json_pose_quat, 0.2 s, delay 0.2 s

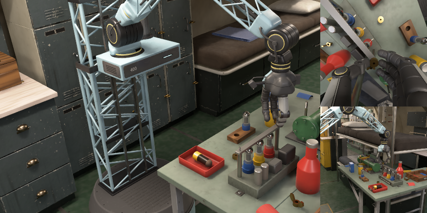R 855 40 171, 0 0 -100, -78 63 0, 23, tips 0 -23 175, 30 19 177, 0 23 178, -30 20 177. Camera 1500 -961 826, -70 55 -45, 65 76 -9
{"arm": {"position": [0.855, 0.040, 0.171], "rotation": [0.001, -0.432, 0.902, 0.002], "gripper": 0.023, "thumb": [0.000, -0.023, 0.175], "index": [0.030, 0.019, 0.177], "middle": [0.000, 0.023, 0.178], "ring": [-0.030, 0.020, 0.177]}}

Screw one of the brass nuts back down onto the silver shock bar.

{"arm": {"position": [0.854, 0.040, 0.169], "rotation": [0.001, -0.170, 0.985, 0.002], "gripper": 0.007, "thumb": [0.000, -0.019, 0.174], "index": [0.030, 0.020, 0.178], "middle": [0.000, 0.017, 0.176]}}
